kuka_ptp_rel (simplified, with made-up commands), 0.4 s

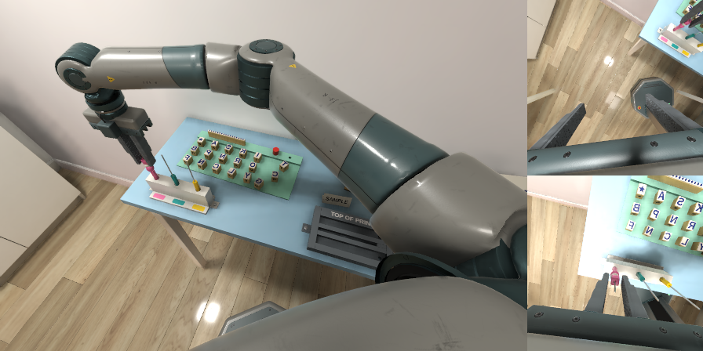R joints 88 -5 -88 68 -92 91 -74, 626 148 163, 0 0 -100, -54 -84 0, 27. L joints 119 76 -86 116 -68 115 -134, 424 458 389, 0 0 -100, 0 -100 0, 128. Torso joints 824. Base. Camera 126 -22 633, 56 -21 -80, -35 -94 0

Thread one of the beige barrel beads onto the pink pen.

R: PTP_REL {A1 4.64, A2 0.75, A3 2.86, A4 0.97, A5 3.45, A6 3.99, A7 0.45}
L: PTP_REL {A1 0.02, A2 0.03, A3 0.01, A4 0.05, A5 0.02, A6 0.01, A7 0.03}
